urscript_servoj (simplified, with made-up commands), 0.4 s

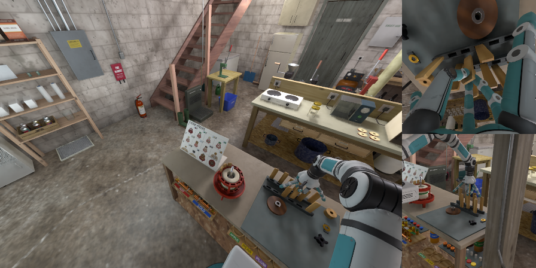R joints -4 55 74 0 51 -16, 711 43 158, 0 0 -100, 94 34 0, 8, tips 0 -12 147, 110 -36 132, 6 10 147, -7 10 146, -111 -36 131. Torso joints 799. Base. Camera 8 242 954, 57 49 -66, 65 -76 0
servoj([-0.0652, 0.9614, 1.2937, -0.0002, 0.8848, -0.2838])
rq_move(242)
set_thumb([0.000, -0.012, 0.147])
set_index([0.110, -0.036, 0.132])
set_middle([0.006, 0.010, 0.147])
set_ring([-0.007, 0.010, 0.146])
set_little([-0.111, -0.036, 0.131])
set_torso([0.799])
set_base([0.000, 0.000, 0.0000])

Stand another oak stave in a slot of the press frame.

servoj([-0.0729, 0.8166, 1.3136, -0.0008, 1.0099, -0.2670])
rq_move(255)
set_thumb([0.000, -0.001, 0.140])
set_index([0.101, -0.033, 0.139])
set_middle([0.002, 0.001, 0.141])
set_ring([-0.002, 0.002, 0.141])
set_little([-0.101, -0.033, 0.139])
set_base([0.000, 0.000, 0.0001])
